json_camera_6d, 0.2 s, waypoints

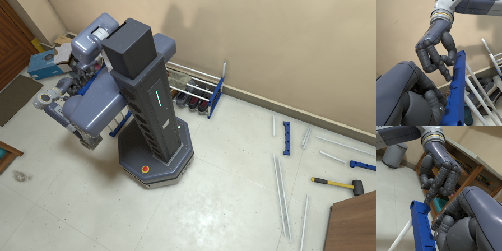R -604 -274 1301, -24 73 64, -75 28 -60, 0, tips 21 44 80, 18 48 125, 6 44 74, -10 40 67, -22 38 60. L -638 -218 1272, 22 5 97, -14 99 -2, 0, tips 21 -44 81, 17 -48 125, 7 -43 74, -10 -40 66, -23 -39 60. Base. Camera 1586, -5 -48 -88
{"right": {"position": [-0.604, -0.274, 1.301], "rotation": [0.614, 0.625, -0.482, -0.752, 0.276, -0.599], "gripper": 0.000, "thumb": [0.021, 0.044, 0.080], "index": [0.018, 0.048, 0.125], "middle": [0.006, 0.044, 0.074], "ring": [-0.010, 0.040, 0.067], "little": [-0.022, 0.038, 0.060]}, "left": {"position": [-0.638, -0.218, 1.272], "rotation": [0.966, 0.131, -0.221, -0.139, 0.990, -0.022], "gripper": 0.000, "thumb": [0.021, -0.044, 0.081], "index": [0.017, -0.048, 0.125], "middle": [0.007, -0.043, 0.074], "ring": [-0.010, -0.040, 0.066], "little": [-0.023, -0.039, 0.060]}, "base": [0.000, 0.000, 0.000]}

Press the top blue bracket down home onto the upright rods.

{"right": {"position": [-0.614, -0.257, 1.293], "rotation": [0.619, 0.624, -0.476, -0.745, 0.275, -0.608], "gripper": 0.000, "thumb": [0.022, 0.044, 0.080], "index": [0.017, 0.047, 0.125], "middle": [0.006, 0.044, 0.074], "ring": [-0.010, 0.040, 0.067], "little": [-0.022, 0.038, 0.060]}, "left": {"position": [-0.648, -0.202, 1.264], "rotation": [0.969, 0.110, -0.220, -0.119, 0.992, -0.030], "gripper": 0.000, "thumb": [0.021, -0.044, 0.081], "index": [0.017, -0.047, 0.125], "middle": [0.007, -0.043, 0.074], "ring": [-0.010, -0.040, 0.067], "little": [-0.022, -0.039, 0.061]}, "base": [0.000, 0.000, 0.000]}
